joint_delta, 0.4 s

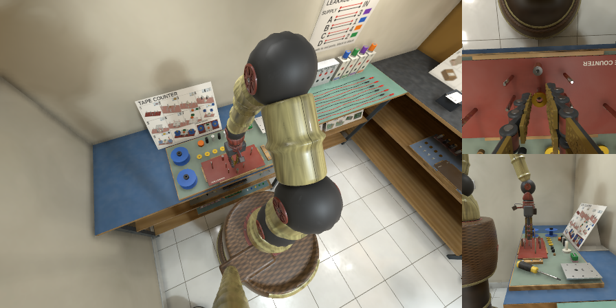R joints 9 2 40 119 -1 20 -2, 394 -55 893, -1 0 -100, 10 100 0, 20. Torso joints 251. Camera 34 160 1725, 43 -23 -87, -47 -88 0

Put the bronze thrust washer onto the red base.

R499509510496493480513494
